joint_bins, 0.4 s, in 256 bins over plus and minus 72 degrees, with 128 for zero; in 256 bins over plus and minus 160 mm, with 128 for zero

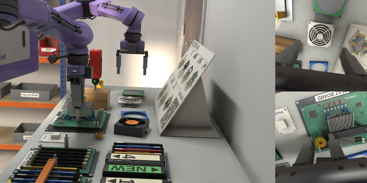R joints 112 25 70 117 79 86 -131, 380 -27 90, 0 0 -100, -20 98 0, 35. L joints 135 67 46 114 -45 -99 -6, 454 315 135, 0 -1 -100, 97 25 0, 94. Torso joints 703. Base. Camera 869 -1080 415, -26 94 -24, 96 28 4

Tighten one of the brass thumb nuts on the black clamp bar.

128 128 128 128 128 128 125 96 128 128 128 128 128 128 128 255 128 128 128 128
